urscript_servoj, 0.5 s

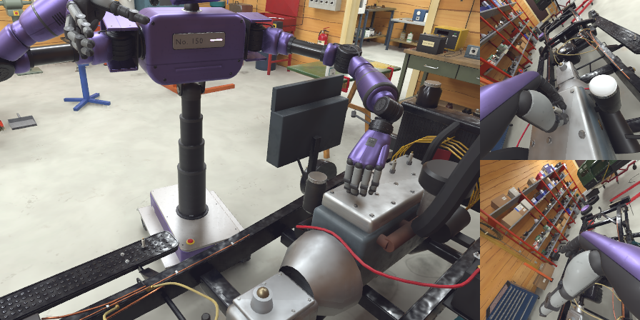R joints 74 75 -22 145 57 -98 148, 623 -460 1492, 85 45 -27, 43 -89 -14, 168, tips 26 -19 216, 37 182 218, 7 183 219, -22 184 213, -49 181 180. L joints 87 41 -97 65 118 -53 -51, 910 361 892, -1 3 -100, -44 90 3, 12, tips 27 -62 217, 37 -101 218, 7 -101 219, -22 -97 213, -48 -101 192. Torso joints 494. Camera 1799 -675 1677, -77 43 -47, 46 88 5
servoj([1.2881, 1.3149, -0.3890, 2.5279, 0.9987, -1.7026, 2.5782]) # right
rq_move(0) # right
set_thumb([0.026, -0.019, 0.216]) # right
set_index([0.037, 0.182, 0.218]) # right
set_middle([0.007, 0.183, 0.219]) # right
set_ring([-0.022, 0.184, 0.213]) # right
set_little([-0.049, 0.181, 0.180]) # right
servoj([1.5214, 0.7162, -1.6962, 1.1416, 2.0611, -0.9264, -0.8913]) # left
rq_move(237) # left
set_thumb([0.027, -0.062, 0.217]) # left
set_index([0.037, -0.101, 0.218]) # left
set_middle([0.007, -0.101, 0.219]) # left
set_ring([-0.022, -0.097, 0.213]) # left
set_little([-0.048, -0.101, 0.192]) # left
set_torso([0.494])

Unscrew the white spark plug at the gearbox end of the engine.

servoj([1.2933, 1.3101, -0.3911, 2.5272, 0.9978, -1.7100, 2.5781]) # right
set_thumb([0.026, -0.018, 0.216]) # right
servoj([1.6596, 0.7921, -1.9253, 1.4023, 1.7287, -0.6143, -0.1212]) # left
rq_move(255) # left
set_thumb([0.028, -0.080, 0.211]) # left
set_index([0.036, -0.091, 0.215]) # left
set_middle([0.007, -0.094, 0.216]) # left
set_little([-0.048, -0.100, 0.191]) # left
